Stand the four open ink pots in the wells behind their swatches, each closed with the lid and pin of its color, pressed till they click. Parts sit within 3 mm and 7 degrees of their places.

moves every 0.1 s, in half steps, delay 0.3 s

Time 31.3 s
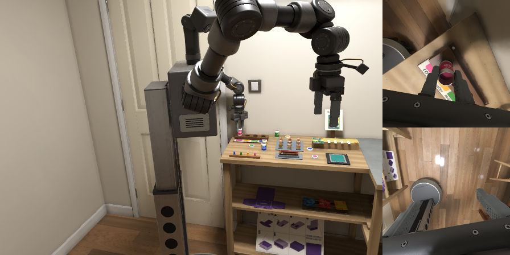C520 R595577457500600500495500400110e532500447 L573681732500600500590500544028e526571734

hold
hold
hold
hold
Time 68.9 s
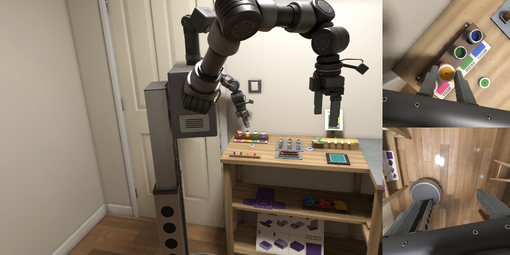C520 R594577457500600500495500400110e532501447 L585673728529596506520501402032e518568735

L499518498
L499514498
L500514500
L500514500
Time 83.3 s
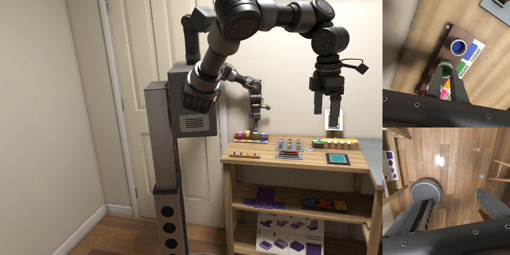C520 R595577457500600500495500400110e532500447 L599678723500600500493500400016e547577727

L590506425501500497500e581512450
L591508424500500496500e577514445
L588510426500500496500e574516440
L586510426500500496500e574516434
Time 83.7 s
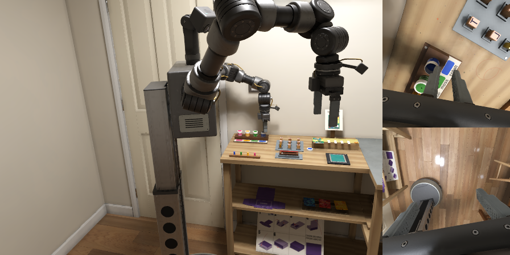C520 R594577456500600500495500400110e532500447 L614677710502600500493500400030e558579722

L588506426500500496500
L589506423500500496500
L591508422500500496500
L590510425500500496500
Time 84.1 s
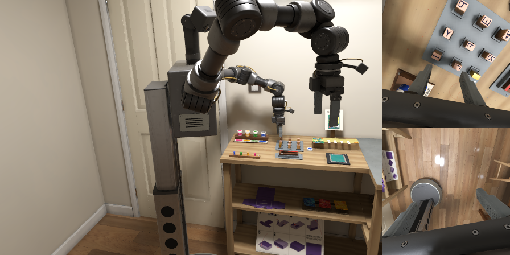C520 R594576457500600500495500400110e532500447 L632679694505600500494500400053e574582709

L588510426500500496500
L579512431500500496500
L571518437e550520357
L555520455501500497500e536530356
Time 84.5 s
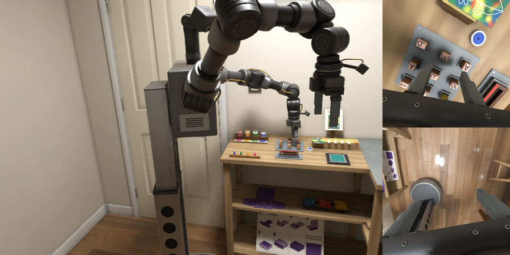C520 R595577457500600500495500400110e532500447 L651681678507600500494500400053e590586689

L542518471500500496500
L522514486e503538425
L509506496
hold
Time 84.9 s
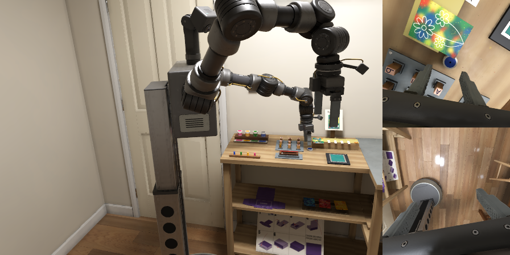C520 R595577456500600500495500400110e532500447 L665685666509600499493500400053e601591660

hold
hold
hold
L500508500
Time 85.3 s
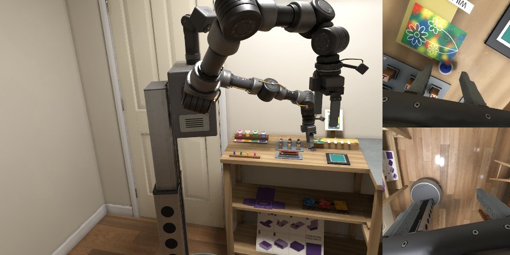C520 R594577457500600500495500400110e532500447 L667686665510599499494500400053e601595651

L500518500
L501528502
L501532502
L500528500
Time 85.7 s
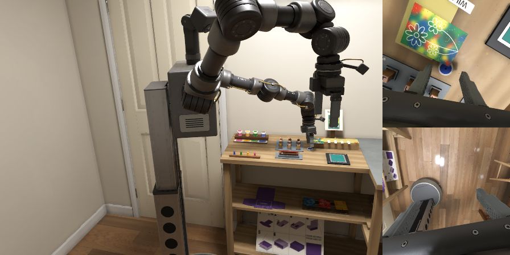C520 R595577456500600500495500400110e532500447 L667687665510599499494500400053e601596651

L500520500
L500510500
hold
hold
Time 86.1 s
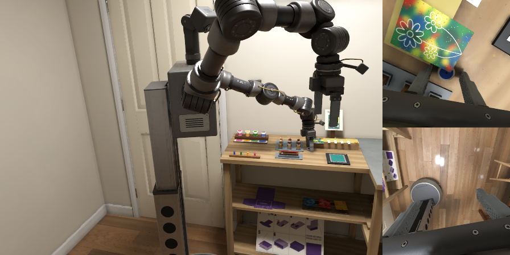C520 R595577457500600500495500400110e532500447 L667693665510600499494500400053e599601650

L500500500500500500465
hold
L500500500
hold
hold
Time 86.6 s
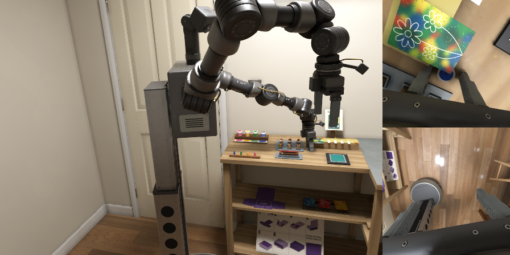C520 R594577457500600500495500400110e532500447 L667694665510599499494500400053e598602650

hold
L498498501
L496488500e510470518
L492474497e514446538
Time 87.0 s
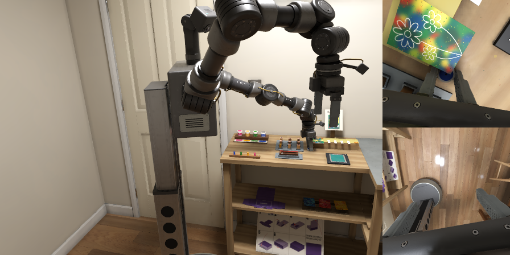C520 R595577457500600500495500400110e532500447 L667694665510599499494500400031e598602650

L494456496e514436548
L493448499e508438555
L485450511500502500500e500442572
L472458525500506500500
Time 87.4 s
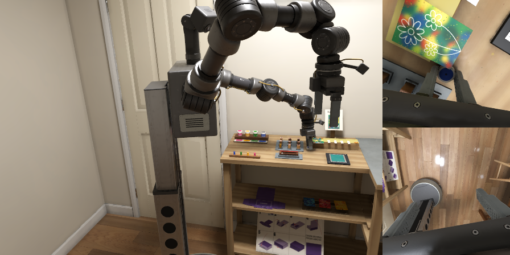C520 R595577456500600500495500400110e532500447 L666691664511599499494500400031e600596654

L452468546498508501500
L434476565498508501500
L424484576498510501500
L419486580500512500500
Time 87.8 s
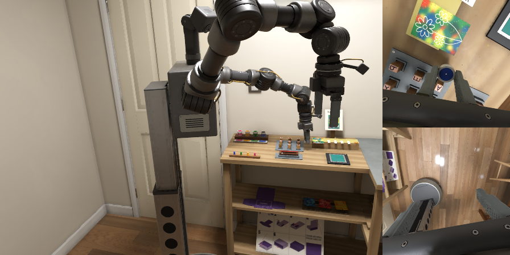C520 R595577456500600500495500400110e532500447 L662681668511599500491501400031e600584669

L418486578501512502500e436470595
L418484578499510503500e437470586
L419486576499510503500e429476578
L418486578500512500500e424478576
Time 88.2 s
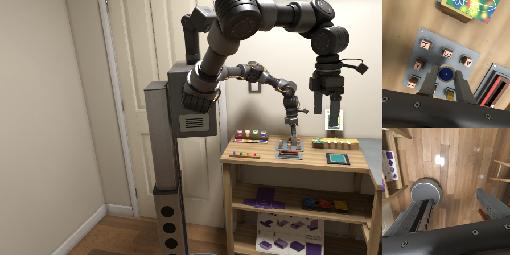C520 R594577457500600500495500400110e532500447 L646677684511599499483501401031e589576694

L419486580500512500500
L419488580500510500500
L424488576498510501500
L427490573499510503500
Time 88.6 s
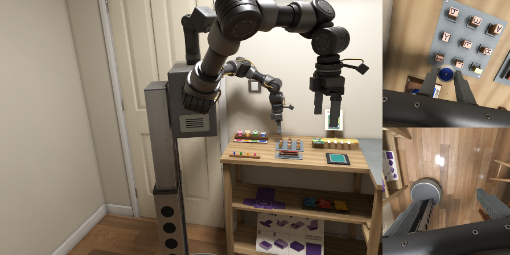C520 R595577456500600500495500400110e532500447 L629674701511599498475501403031e574571711

L445496554501506502500
L467502534
L485502515500502500500
hold
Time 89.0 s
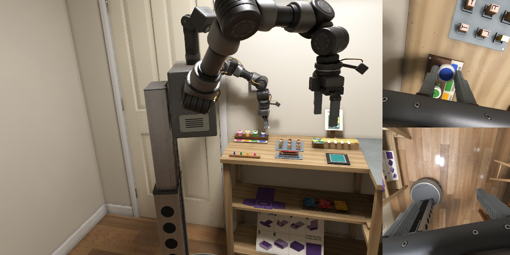C520 R594577457500600500495500400110e532500447 L613672716510599496469500405031e557568723

L500500500
hold
L500504500
L500516500
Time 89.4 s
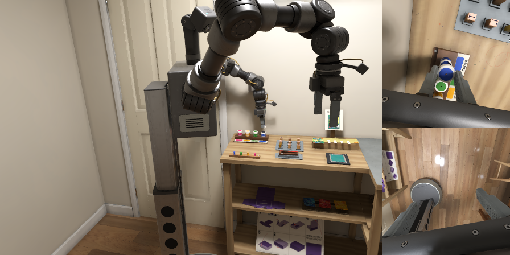C520 R595577457500600500495500400110e532500447 L610672719510599496467500406031e552568726

L500530500
L502534499
L502530499
L500522500
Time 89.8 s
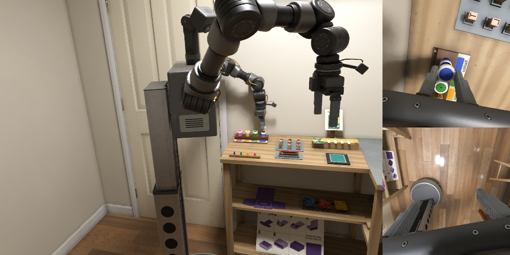C520 R594577457500600500495500400110e532500447 L610674719510599496467500405031e552569725

L500518500
L498512501
L500508500502500499511
hold
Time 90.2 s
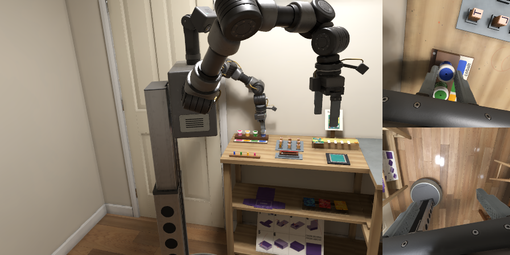C520 R595577457500600500495500400110e532500447 L610680719510599496467500405031e555572724

hold
hold
L500498500
L506486498
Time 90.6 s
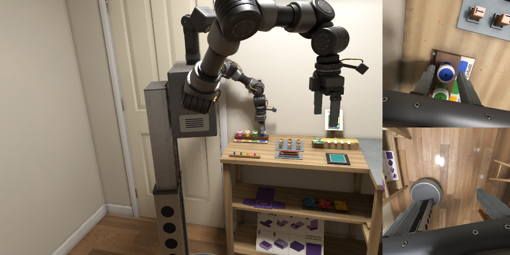C520 R594577457500600500495500400110e532500447 L610682719510599497467501405042e555573724

L513476495
L511480495
hold
L500498500
L500500500498500501473
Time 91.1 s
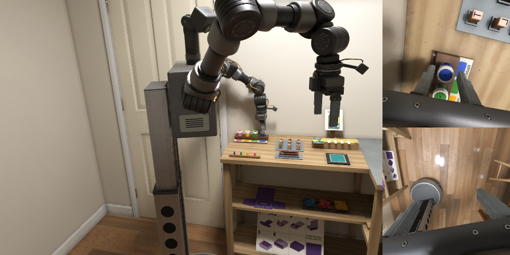C520 R594577457500600500495500400110e532500447 L611679719510599497467501405042e555572724

hold
L498500501
hold
hold
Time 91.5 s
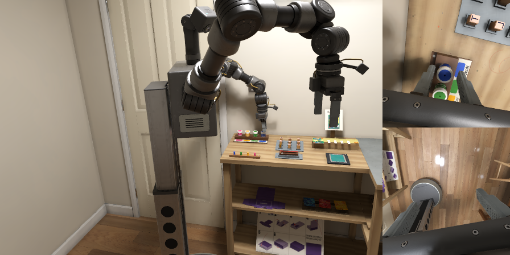C520 R595577457500600500495500400110e532500447 L612678719510599497467500405042e556572724

hold
L500502500
L500508500
L500516500
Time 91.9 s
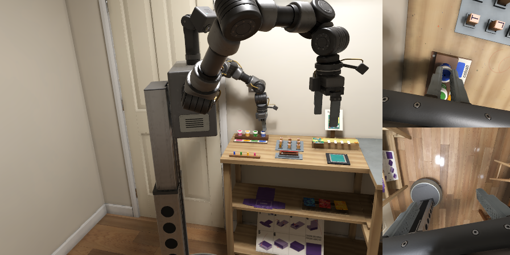C520 R595577457500600500495500400110e532500447 L612678719510599496467500405015e556572724

L500522500
L500526500
L500526500
L500524500
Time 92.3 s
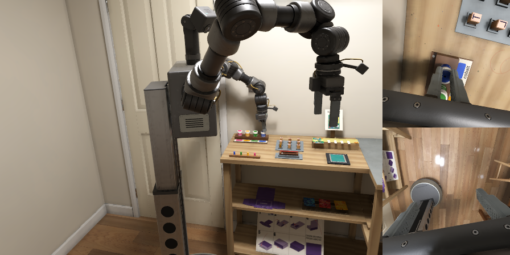C520 R594577457500600500495500400110e532500447 L612680719510599496468500405015e556572723

L501508502
L498492501
L500488500
hold
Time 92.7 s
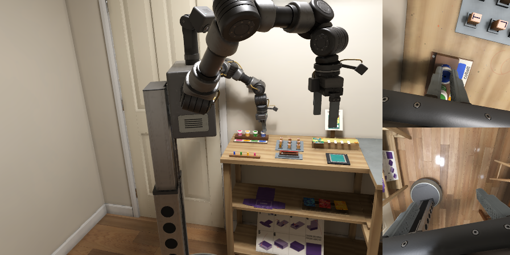C520 R594577456500600500495500400110e532500447 L612680719510599497468501405015e557573723

hold
L497496499
L500498500
L497494493
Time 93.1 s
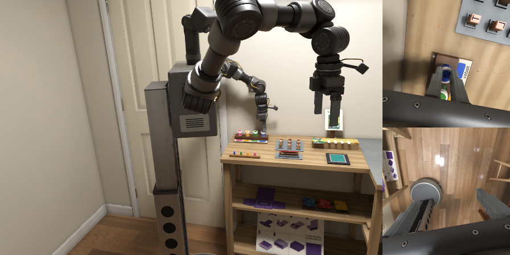C520 R595577457500600500495500400110e532500447 L612679719510599496467500405015e556572724

L491488480501502502500
L477488451501506502500e497484503
L464496422502510504517e498490501
L457502405502510504500e504500498
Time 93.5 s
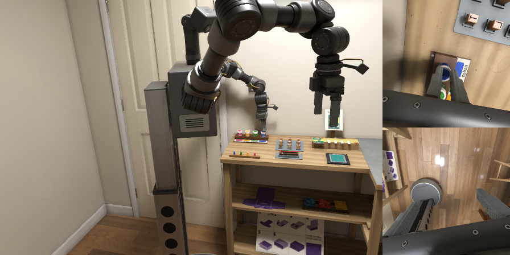C520 R595577457500600500495500400110e532500447 L611678717510599496467500405015e555572724

L456508401502512504500e514506492
L456510401502512504500
L457512403502512506500
L456512401502512506500
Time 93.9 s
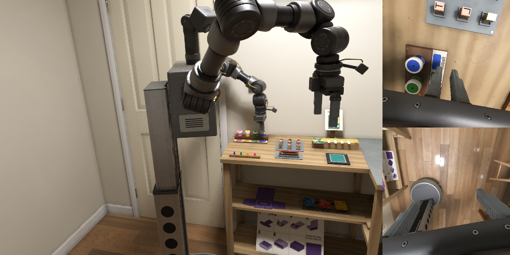C520 R594577456500600500495500400110e532500447 L604677701507600497461500408024e555570724

L457510399500512504500e549510468
L457508399500510504500
L456508401502510504500
L457510403502512506500
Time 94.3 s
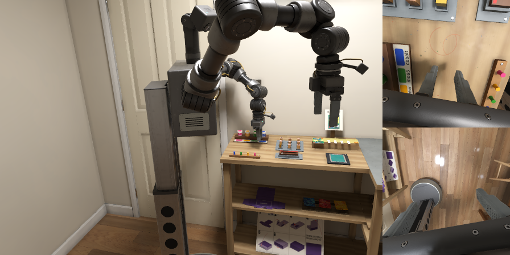C520 R595577457500600500495500400110e532500446 L595679680504600499453501412032e561572721

L460514412502510504500
L471514436501506502500
L481512460501504502500
L490506482
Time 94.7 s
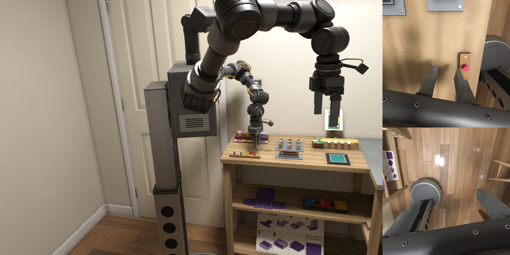C520 R594577457500600500495500400110e532500447 L586681660501600500446500416032e573576711

hold
hold
hold
L502508499
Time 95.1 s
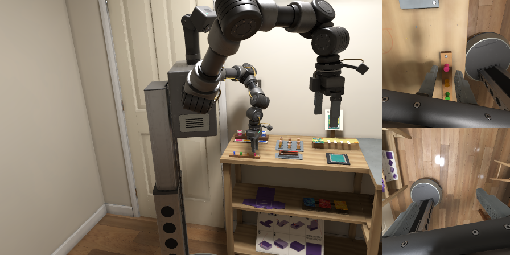C520 R595577456500600500495500400110e532500447 L582684652500600501444501417032e580580703

L500516500
L500524500e502512495
L500528500e501514497
L498526501e499516498
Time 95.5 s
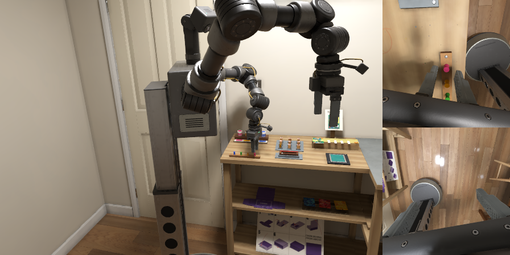C520 R594577457500600500495500400110e532500447 L582685652500600500444500417032e580580703

L498518501e499512498
L500508500e500504500
L500502500e499500503
Le499500503
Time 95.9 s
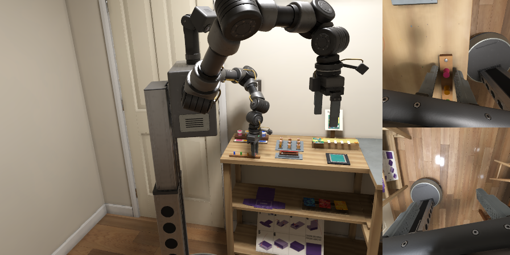C520 R595577457500600500495500400110e532500447 L582690652500600500444500417032e581584702

L500500500500500500467
hold
hold
hold
hold
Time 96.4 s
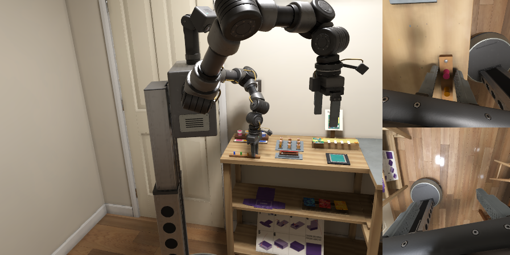C520 R594577457500600500495500400110e532500447 L582691652500600500444500417032e581584702

hold
L500498500
L500488500
L499478503
L498474510
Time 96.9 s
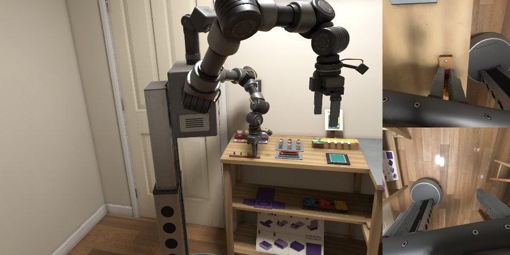C520 R595577457500600500495500400110e532500447 L582691652500600500444500417009e581584702

L498474520
L494476542
L493480564
L490482583
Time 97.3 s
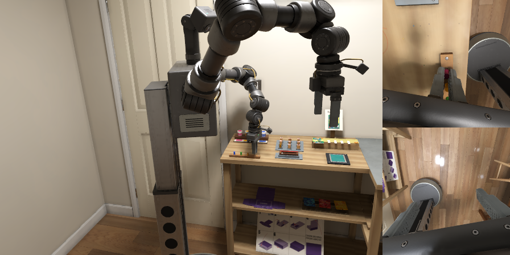C520 R595577456500600500495500400110e532500447 L582687653500600500444500417009e580582704

L487484597e407484572
L487482608e397482570
L488482609e401476559
L488482605
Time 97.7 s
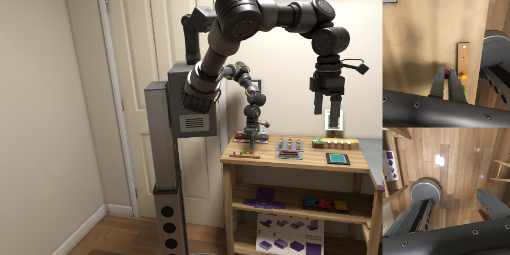C520 R595577456500600500495500400110e532500447 L581682665500600500444500417009e569577714

L488482603
L488482605
L487482608
L487484608
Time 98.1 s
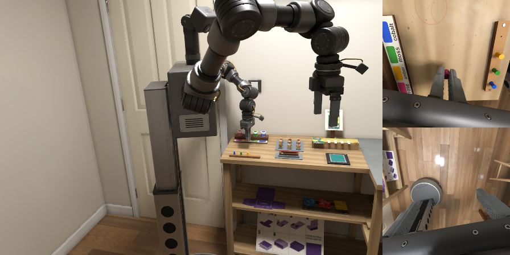C520 R594577457500600500495500400110e532500447 L578679688500600500444500417009e548573727

L488484605
L489484602
L490486593
L490494569
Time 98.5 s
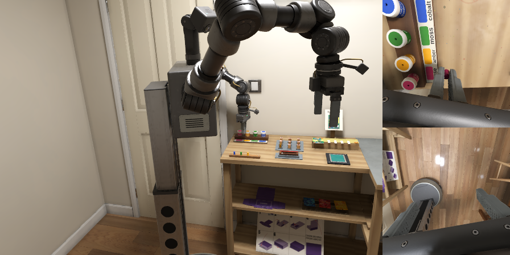C520 R594577457500600500495500400110e532500447 L575675710500600500444500417009e531570733

L495502544
L498502520
L501500506
hold
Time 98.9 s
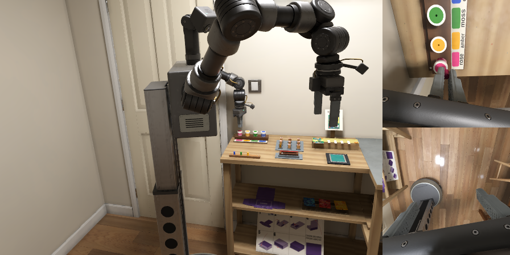C520 R594577457500600500495500400110e532500447 L573672729500600500444500417009e522569734

hold
L499512498
L501522497498500501500
L501522497
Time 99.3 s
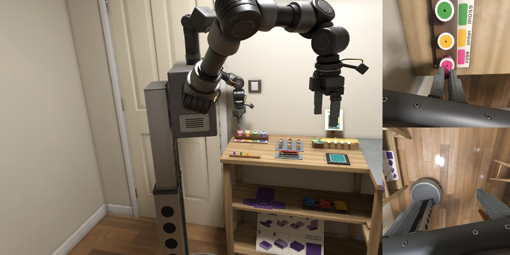C520 R595577457500600500495500400110e532500447 L573673732500600500444500417009e522569734

L502518499
L500516500
L498516501
L497516499
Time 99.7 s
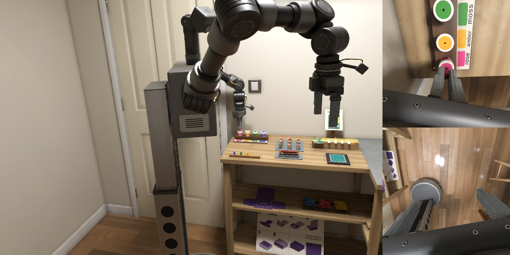C520 R594577457500600500495500400110e532500447 L573676732500600500444499417009e524570734

L500518500
hold
hold
hold
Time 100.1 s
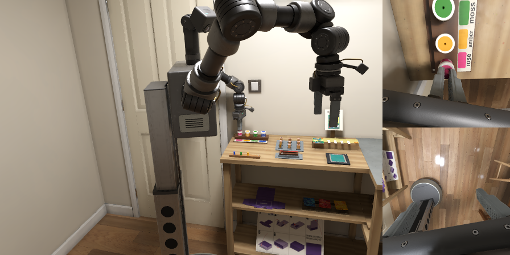C520 R594577456500600500495500400110e532500447 L573679732500600500444500417009e526570734

L500504500
L500502500500500500512
L500500500
hold
hold
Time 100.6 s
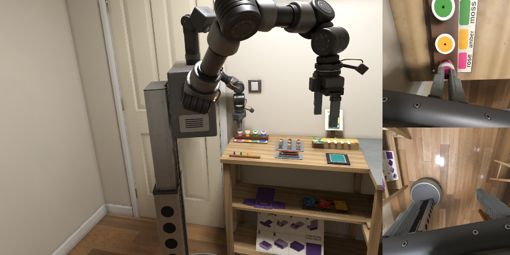C520 R594577456500600500495500400110e532501447 L573680732500600500444500417009e526571734

L499496498
L499486498
L500474496
L498474470
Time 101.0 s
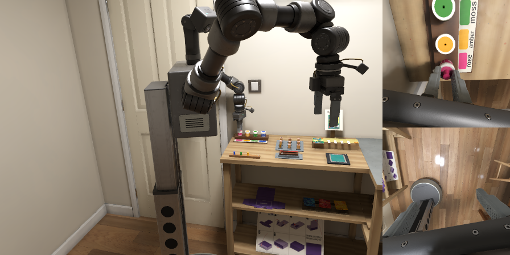C520 R595577457500600500495500400110e532500447 L573680732500600500444500417021e526571734

L498482440500500500512
L496494415
L494504400
L496508395
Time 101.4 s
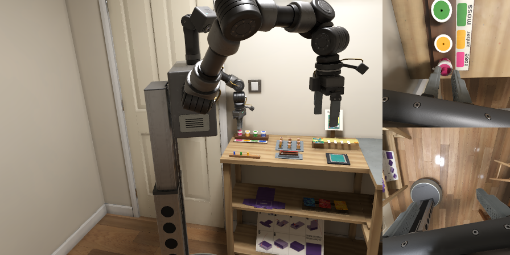C520 R595577457500600500495500400110e532500447 L573676729500600500444500417021e524570734

L498510394e557502491
L497512397
L499510396
L498512394
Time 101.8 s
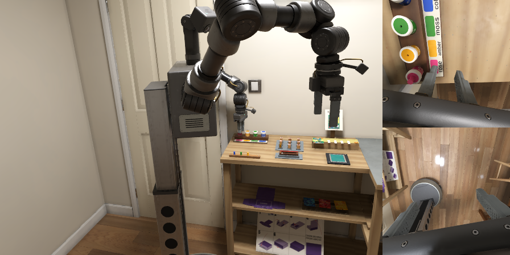C520 R594577456500600500495500400110e532500447 L572676710500600500444500417033e528571733

L499512396
L500512393
L503512394e604524443
L505514400e603524434
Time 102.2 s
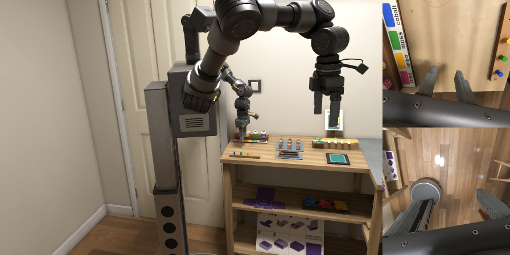C520 R594577457500600500495500400110e532500447 L572678688500600500444500417033e544573729

L506514406e594526429
L502514429
L500514459
L499508483
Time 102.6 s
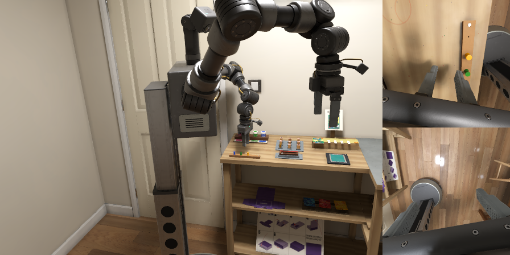C520 R594577457500600500495500400110e532500447 L572681666500600500444500417033e565578717

hold
hold
hold
L500508500
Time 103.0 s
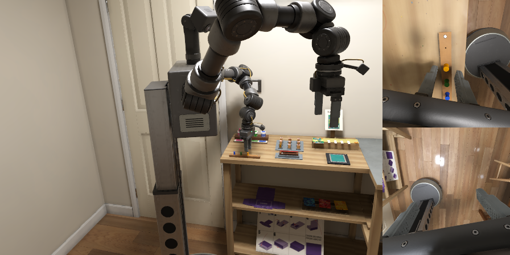C520 R595577456500600500495500400110e532500447 L573683655500600500444500417033e575582708

L500516500
L501524502
L501528502
L498524501
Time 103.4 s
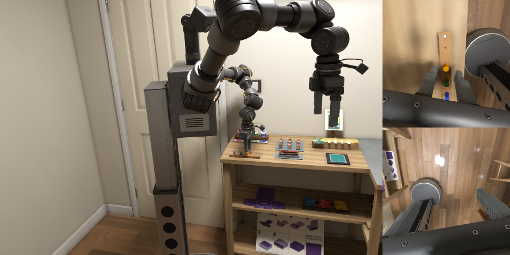C520 R595577457500600500495500400110e532500447 L573684655500600500444500417033e575583708

L500518500
hold
L500502500
hold
